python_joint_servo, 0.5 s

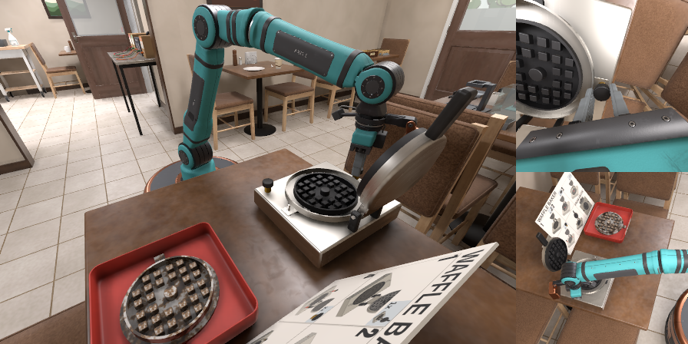R joints -20 20 86 0 74 -8, 800 268 852, 0 0 -100, -47 88 0, 28. Camera 1151 -236 1200, -74 40 -54, 49 87 -2
arm.servo_j([-0.349, 0.344, 1.499, -0.002, 1.295, -0.144])
arm.gripper.move(0.028)

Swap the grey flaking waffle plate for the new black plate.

arm.servo_j([-0.351, 0.343, 1.502, -0.005, 1.292, -1.128])
arm.gripper.move(0.043)
